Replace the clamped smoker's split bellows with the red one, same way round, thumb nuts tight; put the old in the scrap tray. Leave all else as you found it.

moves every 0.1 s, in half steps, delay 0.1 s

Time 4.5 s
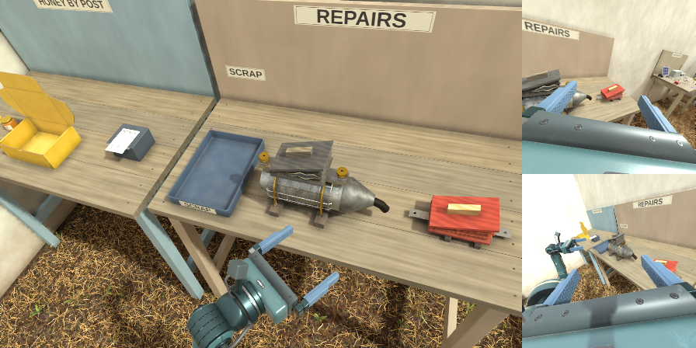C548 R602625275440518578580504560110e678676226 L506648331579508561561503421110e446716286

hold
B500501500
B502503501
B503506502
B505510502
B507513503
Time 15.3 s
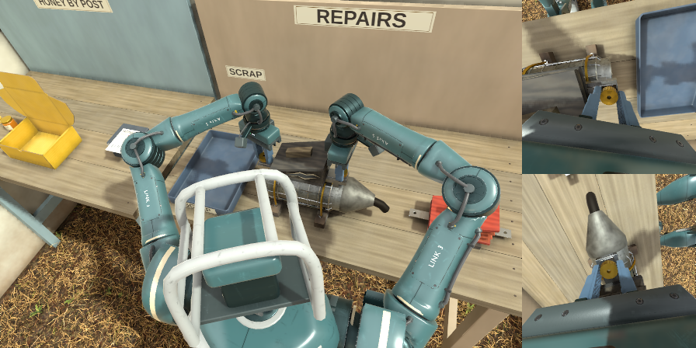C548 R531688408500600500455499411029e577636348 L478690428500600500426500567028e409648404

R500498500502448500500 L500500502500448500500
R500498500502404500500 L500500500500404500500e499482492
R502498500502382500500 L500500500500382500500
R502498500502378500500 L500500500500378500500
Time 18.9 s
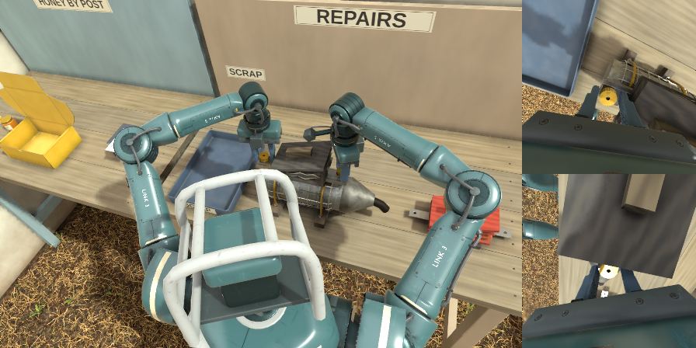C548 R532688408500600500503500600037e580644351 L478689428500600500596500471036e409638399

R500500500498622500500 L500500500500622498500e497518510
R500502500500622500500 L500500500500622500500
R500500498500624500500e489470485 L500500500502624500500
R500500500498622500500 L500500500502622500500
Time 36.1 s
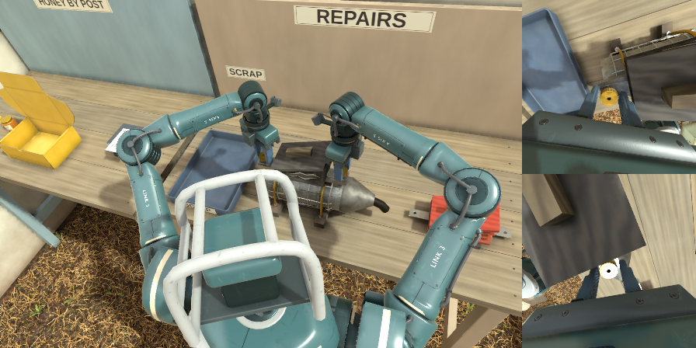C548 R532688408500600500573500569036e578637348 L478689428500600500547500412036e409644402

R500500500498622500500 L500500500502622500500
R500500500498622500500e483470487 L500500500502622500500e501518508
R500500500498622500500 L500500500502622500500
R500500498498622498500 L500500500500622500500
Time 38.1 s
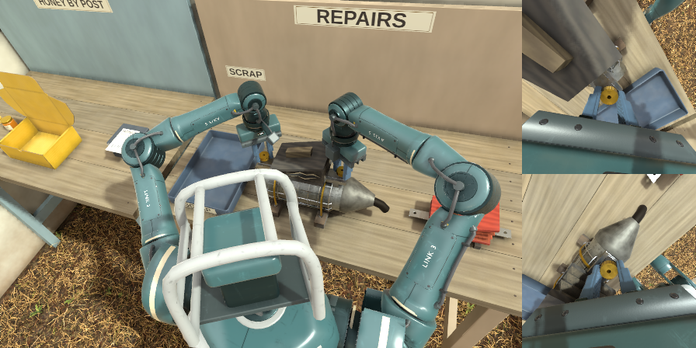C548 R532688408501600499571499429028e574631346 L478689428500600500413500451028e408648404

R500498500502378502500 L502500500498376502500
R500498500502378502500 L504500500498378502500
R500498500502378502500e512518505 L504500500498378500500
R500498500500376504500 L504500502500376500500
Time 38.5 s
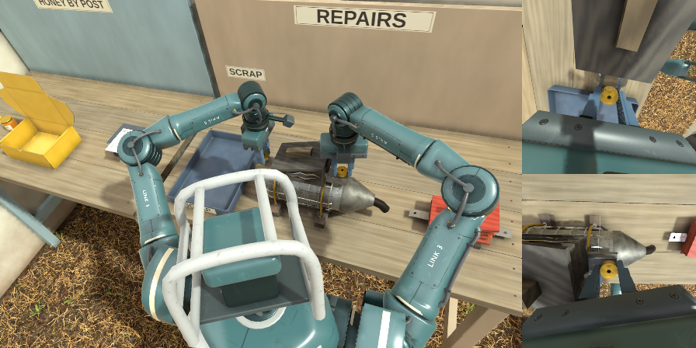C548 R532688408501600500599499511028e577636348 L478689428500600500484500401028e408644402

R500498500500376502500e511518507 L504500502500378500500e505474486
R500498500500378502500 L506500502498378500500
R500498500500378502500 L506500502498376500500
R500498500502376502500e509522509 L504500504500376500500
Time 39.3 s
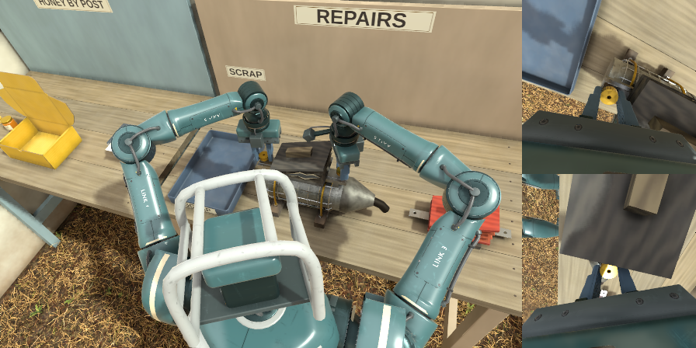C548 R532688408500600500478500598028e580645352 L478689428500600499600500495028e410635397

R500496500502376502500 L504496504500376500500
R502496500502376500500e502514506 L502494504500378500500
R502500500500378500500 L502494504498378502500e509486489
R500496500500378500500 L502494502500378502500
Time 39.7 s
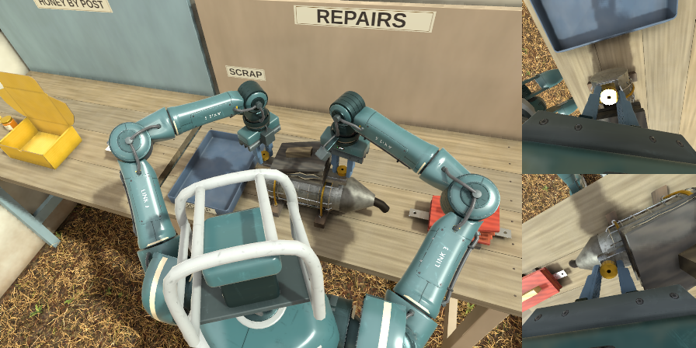C548 R532687408500600500406500534028e582650354 L478688428500600500557500582028e412629392

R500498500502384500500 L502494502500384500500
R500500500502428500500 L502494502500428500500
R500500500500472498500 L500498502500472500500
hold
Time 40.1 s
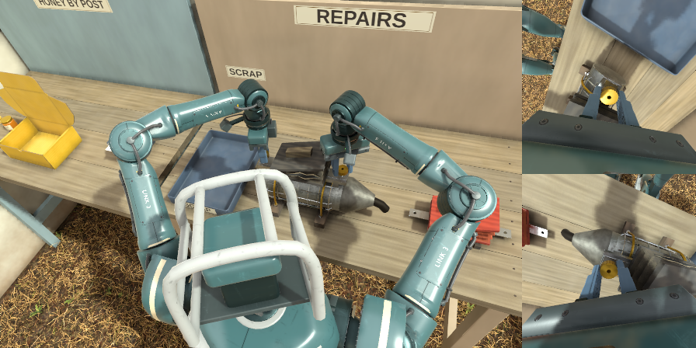C548 R532686408500600500402500480028e582653355 L478687428500600500506500600028e414626390

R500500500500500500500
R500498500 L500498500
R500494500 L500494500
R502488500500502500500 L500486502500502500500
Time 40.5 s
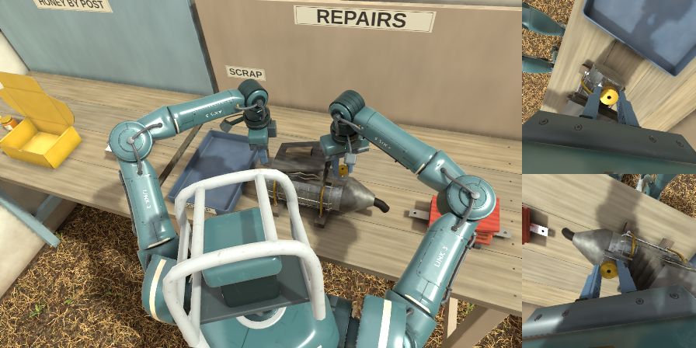C548 R532686408500600500402500479028e582653355 L478687428500600500505500600028e414626390

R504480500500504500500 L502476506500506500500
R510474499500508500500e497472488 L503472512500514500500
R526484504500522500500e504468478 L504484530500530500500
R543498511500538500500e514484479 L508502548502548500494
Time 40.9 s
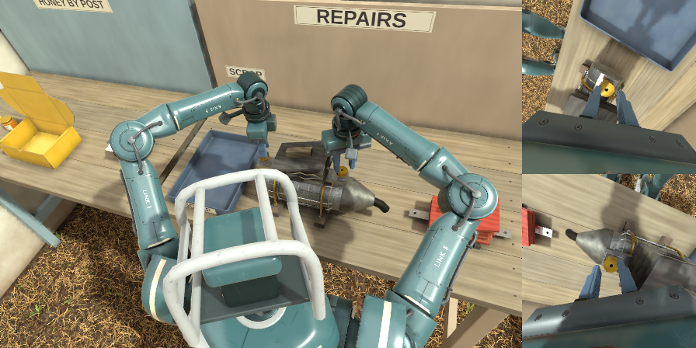C548 R533682408500600500401500483027e581650354 L479682430500600500513500599023e415625390

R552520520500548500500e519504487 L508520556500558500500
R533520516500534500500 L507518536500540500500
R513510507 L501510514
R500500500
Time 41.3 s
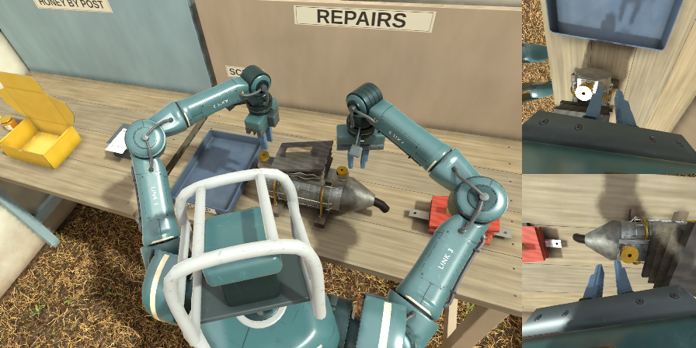C548 R541685411500600500400500510020e584649351 L480685439500600499543501590022e419631396

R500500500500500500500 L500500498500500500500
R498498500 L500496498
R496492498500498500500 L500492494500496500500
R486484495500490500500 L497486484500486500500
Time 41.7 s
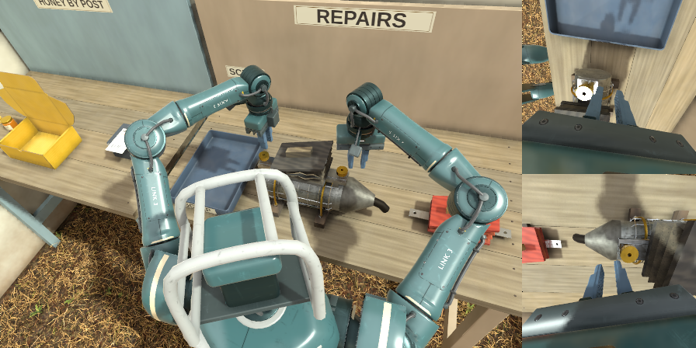C548 R541684410500600500400500510020e584648351 L480684438500600500542500591022e419630395

R475482492500480500520 L496484472500474500518
R467486490500472500500 L493486462500464500500
R463490487500464500500 L493492458500456500500
R467494488500468500500 L493496464500460500500
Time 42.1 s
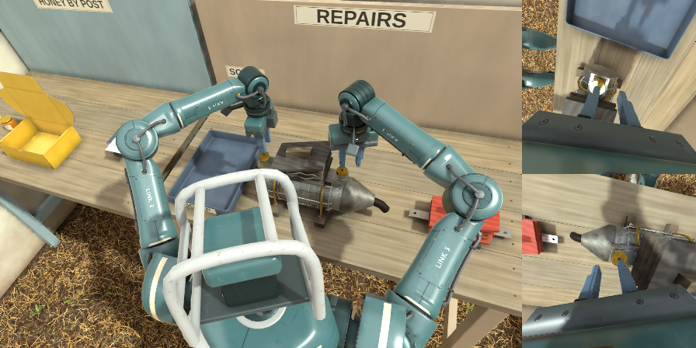C548 R536681409500600500400500494035e582647352 L479682432500600500523500597036e416628392

R477498492500478500500 L496498476500472500500
R488500497500488500500 L499500488498486500500
L500500496
hold
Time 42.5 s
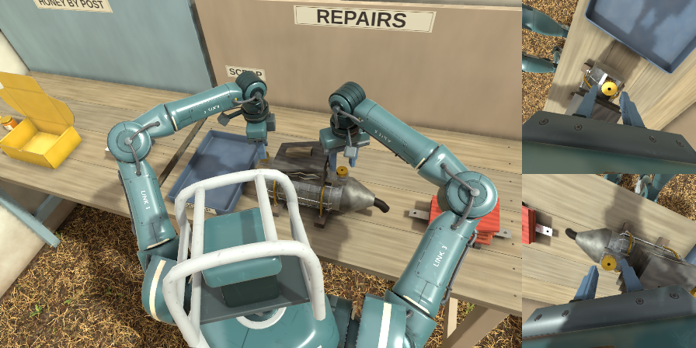C548 R531681407500600500402500479040e580647354 L478681428500600500506500600040e414625389

L500500498500500500500
hold
R500500500500500500496 L500500500500500500496
R500504500 L500504502
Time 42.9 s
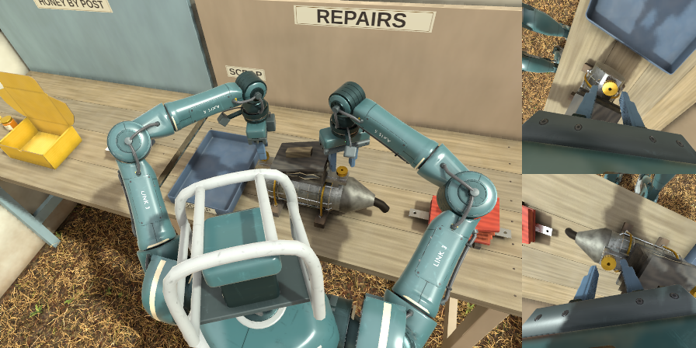C548 R531681407500600500402500479036e580647354 L478681428500600500506500600039e414625389

R500510500 L500512502
R500522500 L500522500
R500530500 L500530500
R502530500 L500528502502500500500
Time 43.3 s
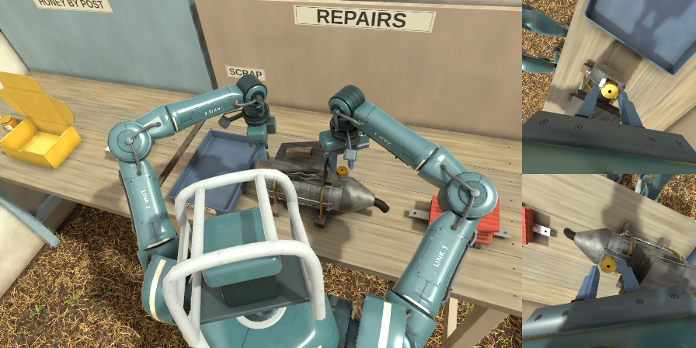C548 R531684407500600500402500479036e580648354 L478684428500600500506500600036e414626390

R502522502 L500522502
R500512500 L500512500
hold
hold
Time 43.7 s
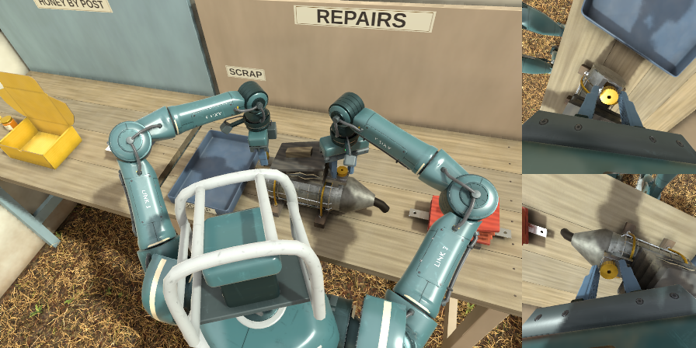C548 R531688408500600500402500479036e582651354 L478688428500600500506500600036e413627391

R500498500500500500485 L500500500500500500486
hold
R500500500
hold
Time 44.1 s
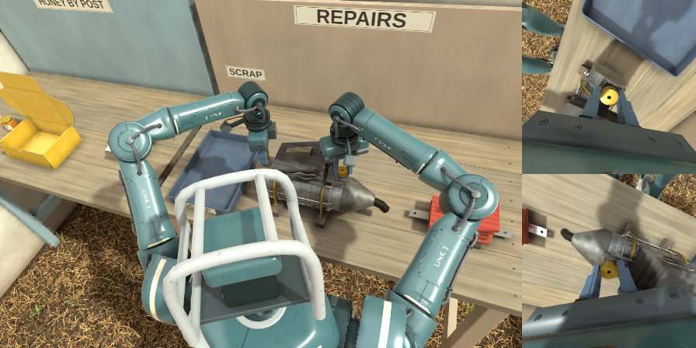C548 R531688408500600500402500479029e582651354 L478688428500600500506500600028e413627391

hold
R500500500500500500492 L500500500500500500492
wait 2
R500498500 L500496500
R500494500 L500494500
R500492500 L500490500
R500488500 L500488500
hold
R500488500502500500500
hold
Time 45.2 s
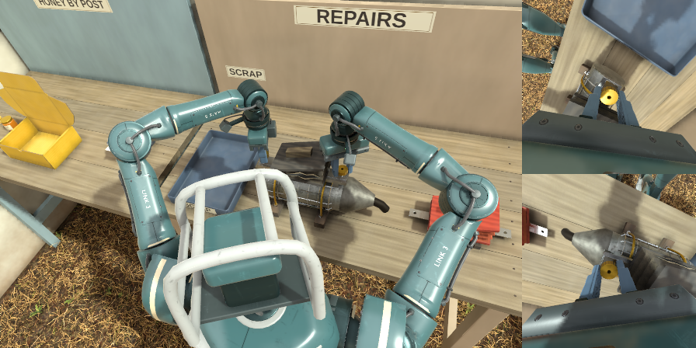C548 R531686407500600500402500479028e581650354 L478687428500600501506499600028e413626390

hold
hold
hold
R500496500 L500494500
R500492500 L500488500
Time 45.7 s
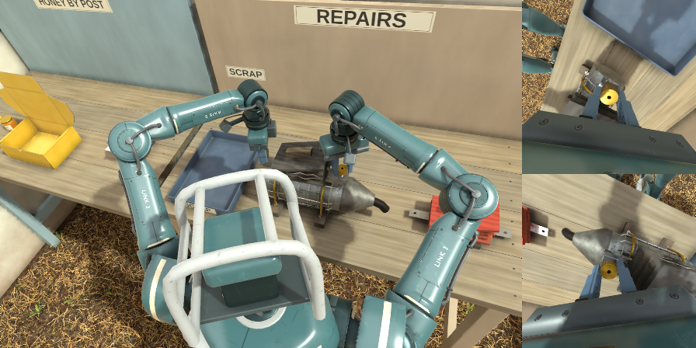C548 R531686408500600500402500479028e581650354 L478687428500600500506500600028e413626390

R500482500 L502478500
R500474498 L502472500500502500500
R506472500500504500500e495480492 L501470508500508500500
R514476501500512500500 L501476518500518500500
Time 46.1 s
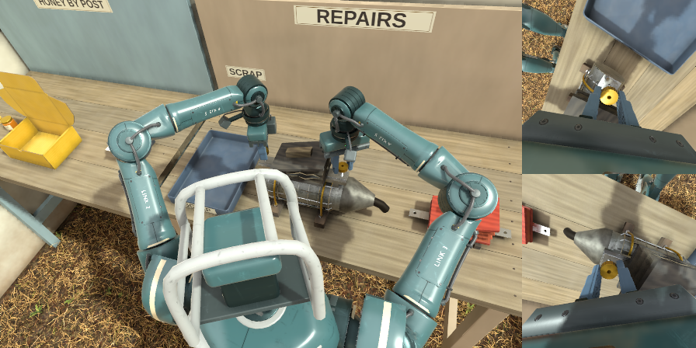C548 R532682407500600500402500479028e580647353 L478682428500600500507500600028e414625390

R531492506500528500500 L505496536500536500500
R547510513500542500500 L508514554500554500500
R558532524500554500500 L509534562500564500500
R559548534498560500500 L511546561502568500500
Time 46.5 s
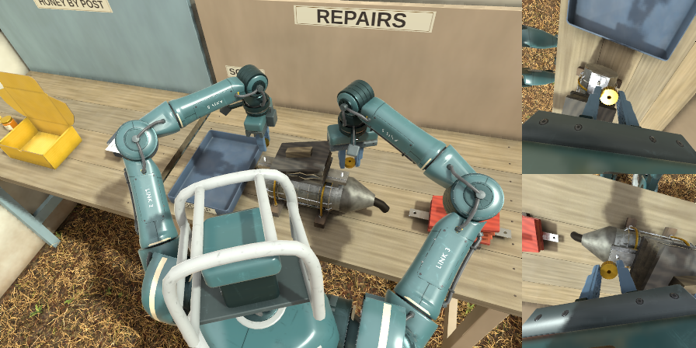C548 R539682409500600500400500503028e584648351 L480682437500600500536500593028e418631396

R555556540500564500500 L508554560502570500500e524540532
R549562542500566500500 L508558558502572500500
R543566543500564500500 L508562552502570500500
R539570543500564500500 L507566546502570498500
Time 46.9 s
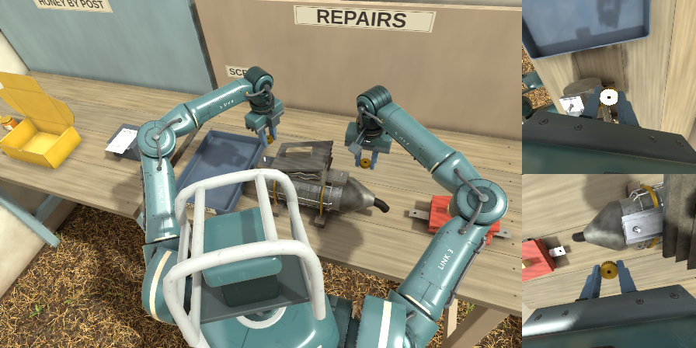C548 R551694417500600500412500548028e586654353 L482694449499600500578501563028e424641403

R533572544500564500500 L505570540502570498500
R527574542500564500500 L505572534502572498500
R517576539500562500500e488530521 L504574528502570500500
R509576535502558500500e485524519 L504574522502568500500
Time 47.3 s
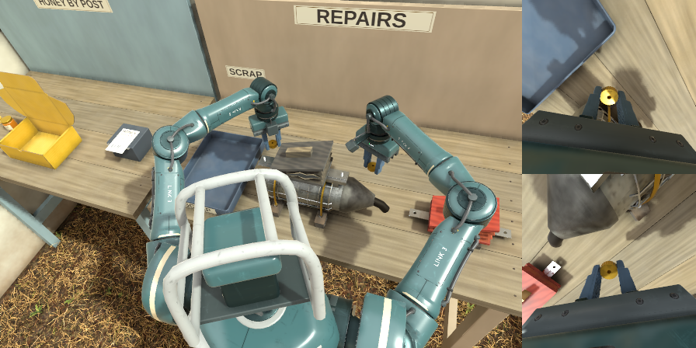C548 R557708425500600499440501580028e585659356 L483707456500600500597500522028e426649407

R502568526502548500500e487526519 L501570512502558500500
R499558516500534500500 L500564506500544500500
R499544508500518500500 L500550502500526500500
R500534504 L500538502500512500500
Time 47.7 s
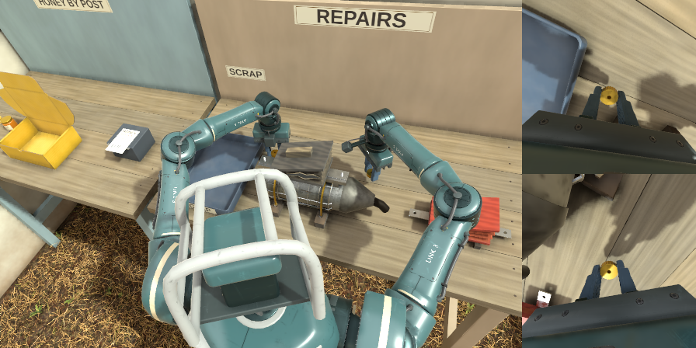C548 R558722431500600500471500596028e582665359 L483722459500600500598500481028e427657410

R500520500 L500524500
R500512498 L500514500
L500506500
R500504500
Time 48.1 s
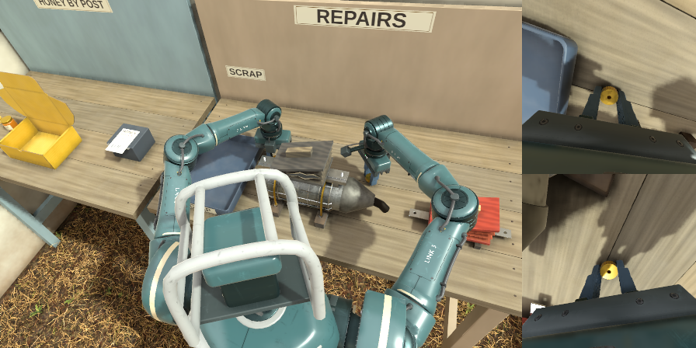C548 R558727431500600501473500596028e582667360 L483728460500600500597500475028e427660411

hold
hold
R500500500
L500502500
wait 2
R500500500500500500510 L500502500500500500510
R500500500500500500508 L500502500500500500508
hold
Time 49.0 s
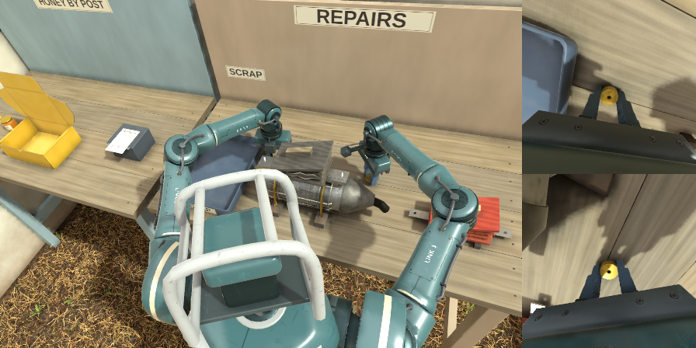C548 R558727431500600500473500596030e582667360 L483728460500600500597500475028e427660411

hold
R500498500500500500508 L500496500500500500508
R500492500 L500486500
R502480500 L500468500500502498500
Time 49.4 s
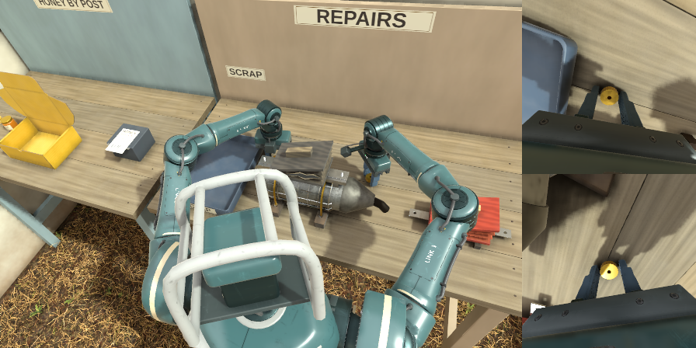C548 R558727431500600500473500596041e582667360 L483728460499600500597501475042e427660411

R504462496500502502500 L502444500500508494500
R513450489503506508500 L502424498499518488504
R528444476505510514500 L506410494497536480500
R545448463506516522504 L509406489496550472500
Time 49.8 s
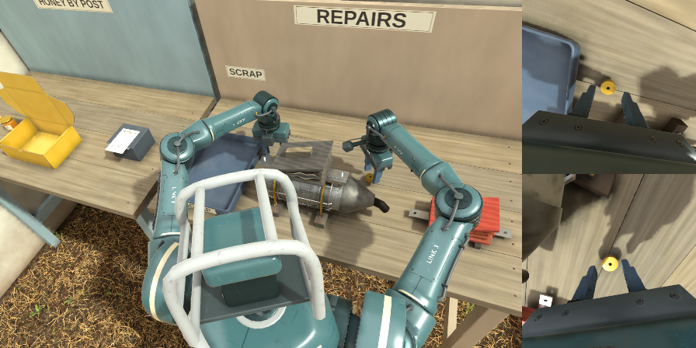C548 R559720430498600501475499597044e584665358 L483718459504600499595496469048e425656410

R559456451506520528500 L511404487497558466500
R568466443506522532500 L513404481501558464500
R572470440505522534500 L514406475505560462500
R574472438503522536500 L518406467509560459500
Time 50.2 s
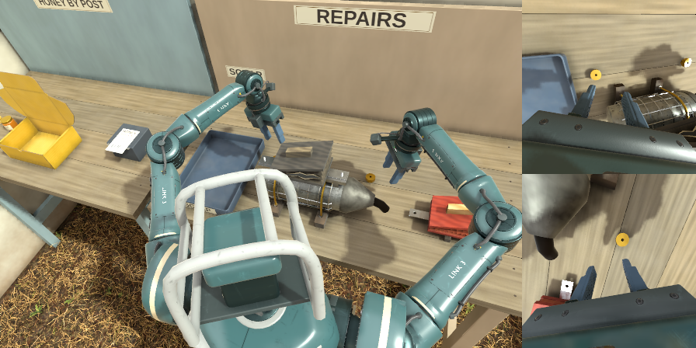C548 R573710419477597509492489599048e601665338 L486695456528596490568474432048e418653408

R574472440503522536500 L519410458513558459500
R574472440503522536500e538516419 L520414448515554457500e463494491
R576472438501520536500e531514426 L524422440517552457500e461498489
R576472438499520536500e523516434 L525430434521550456500
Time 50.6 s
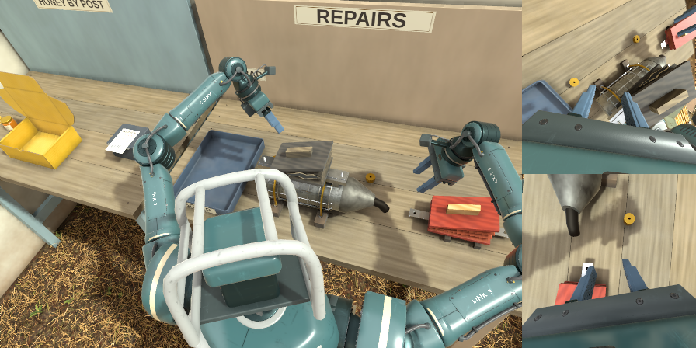C548 R588704406455587517512487598048e610669320 L490676446550585482525466409048e410653407

R576474438497520536500 L529440426525550454500
R574474440497518534500 L530452420527546454500
R568476445495516535500 L530466418529542454500
R559480453496512528500 L526476424525534458500
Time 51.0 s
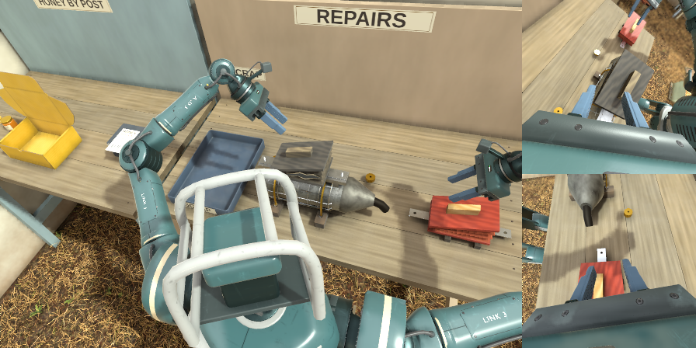C548 R602699394438575523526492596048e612672311 L496666432566571476486480403048e403655406

R542488467498508520500 L518486445518524471500
R523492482497504512500 L512494467511514481500
R510496493
hold
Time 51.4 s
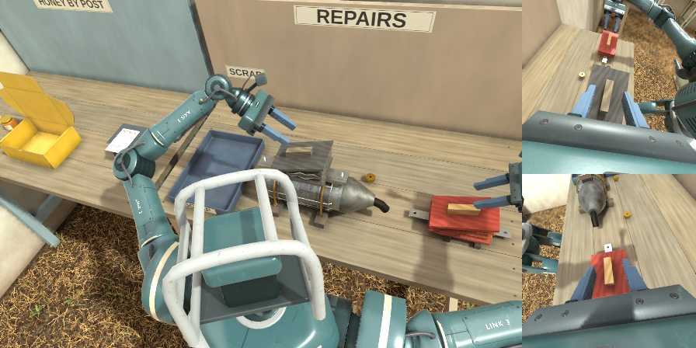C548 R611696386428564526534499594048e613674308 L500662420576558472466500406048e397661405

L500500500
hold
R498502500500500500496 L500502500500500500496
R496508498 L502508500
R494518496500502500500 L506518498
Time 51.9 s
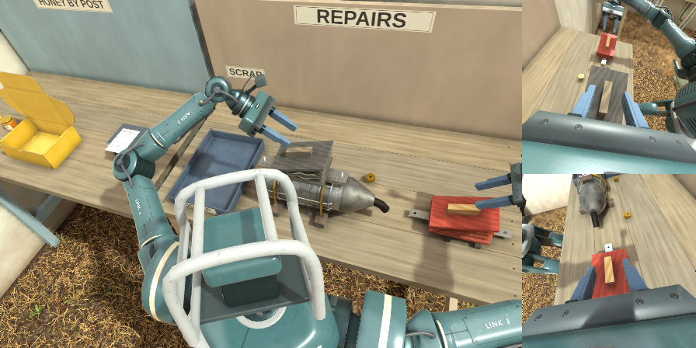C548 R611696386428564526533500594044e613674308 L500662420577557471465500406044e397662405

R490530497 L512530497
R486538497500504500500 L514538495
R484542499 L516540495
R486540501500502500492 L514538495500500500492
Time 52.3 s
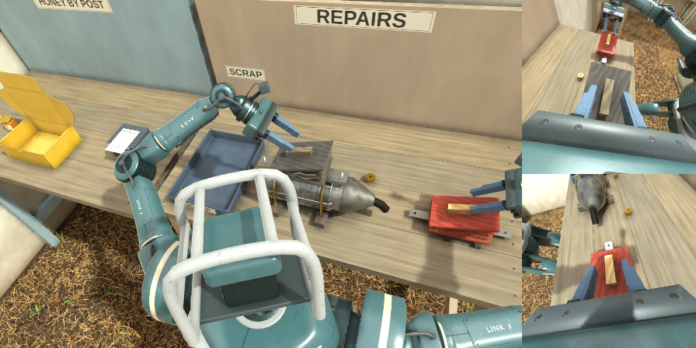C548 R609703386428564527535500594044e613677304 L503669419577557471465500406044e397665406

R486534503 L514534497
R488528503 L512528497
R492518503 L508518497
R496510502 L504510498
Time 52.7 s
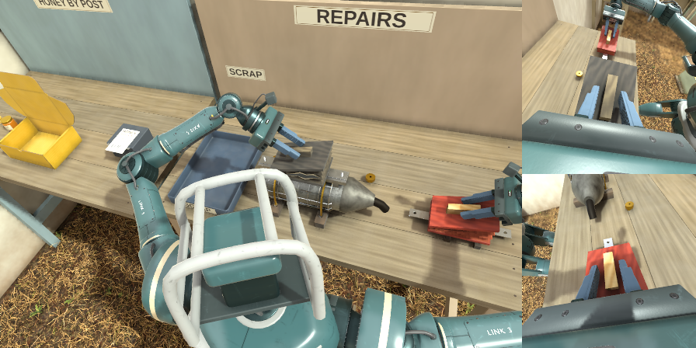C548 R606709386428564527536500593036e614678303 L505675418577557471465500406036e397667406

L502504498
R500502500
hold
R500502500500500500464 L500500502500500500464
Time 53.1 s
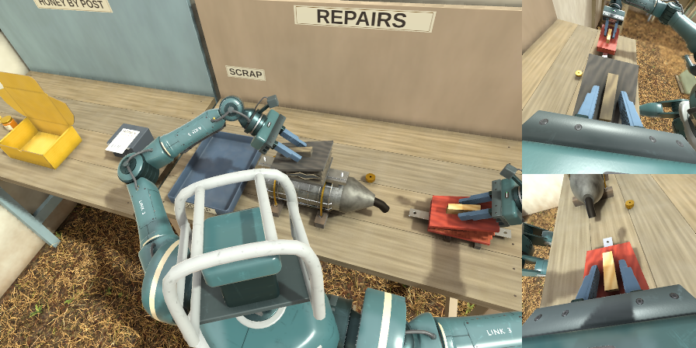C548 R606710386428564527536500593036e614678303 L506676417577557471465500406036e397667406

hold
hold
hold
hold
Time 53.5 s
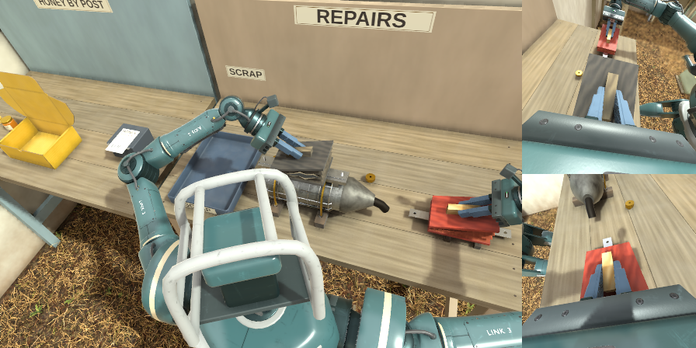C548 R606710387428564527536500593018e614678303 L506676418577557471465500406018e397667406

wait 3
R502494500 L502496500
R500486500 L502490498
R498464500 L500478498e504480498
R496446498e498480502 L498466500e500480496
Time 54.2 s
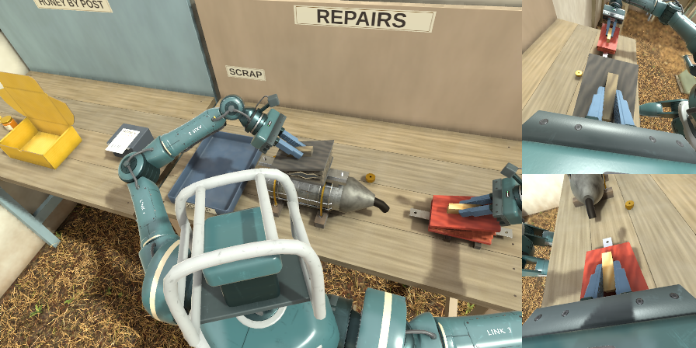C548 R606707386428564527536500593018e614678303 L506674418576558471465500406018e398666406

R490426499 L494460500500496500500
R478410500 L488460505500492500500
R458402499 L473462514500480500500
R440404497 L452468526500466500500
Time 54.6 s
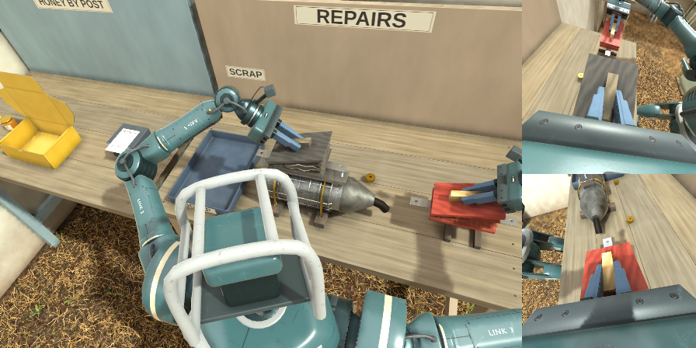C548 R603692386429564527536500593018e613674303 L504667418577558475469500405018e397663405

R419414496 L430478535500452500500
R407426495 L415490542500444500500
R399442496 L407500547500440500500
R393454496e498482498 L405508547498438502500
